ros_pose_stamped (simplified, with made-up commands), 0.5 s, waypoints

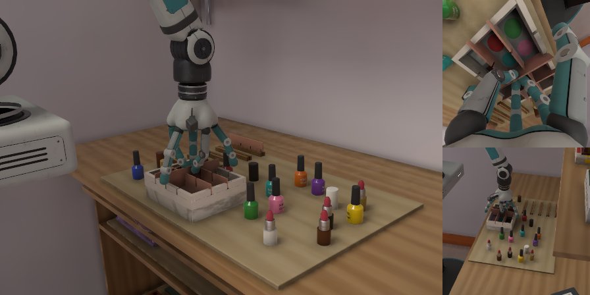R 452 40 946, -5 4 -100, -4 100 4, 2, tips 0 -8 146, 90 -29 145, 6 7 147, -6 7 147, -89 -29 145. Base. Camera -30 -739 1270, 56 78 -30, 80 -59 -5
pose: {position: {x: 0.4518, y: 0.0397, z: 0.9465}, orientation: {x: 0.019, y: -0.999, z: -0.019, w: 0.025}}
gripper: {position: 0.0019}
thumb: {thumb_x: 0.0000, thumb_y: -0.0079, thumb_z: 0.1459}
index: {index_x: 0.0896, index_y: -0.0293, index_z: 0.1446}
middle: {middle_x: 0.0062, middle_y: 0.0073, middle_z: 0.1473}
ring: {ring_x: -0.0062, ring_y: 0.0072, ring_z: 0.1473}
little: {little_x: -0.0889, little_y: -0.0293, little_z: 0.1449}
base: {forward: 0.0000, left: 0.0000, turn_left: 0.000}

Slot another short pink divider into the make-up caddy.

pose: {position: {x: 0.4518, y: 0.0398, z: 0.9422}, orientation: {x: 0.019, y: -0.999, z: -0.019, w: 0.025}}
gripper: {position: 0.0000}
thumb: {thumb_x: 0.0000, thumb_y: -0.0036, thumb_z: 0.1437}
index: {index_x: 0.0894, index_y: -0.0292, index_z: 0.1447}
middle: {middle_x: 0.0011, middle_y: 0.0014, middle_z: 0.1433}
ring: {ring_x: -0.0007, ring_y: 0.0016, ring_z: 0.1427}
little: {little_x: -0.0896, little_y: -0.0289, little_z: 0.1446}
base: {forward: -0.0002, left: -0.0002, turn_left: 0.000}
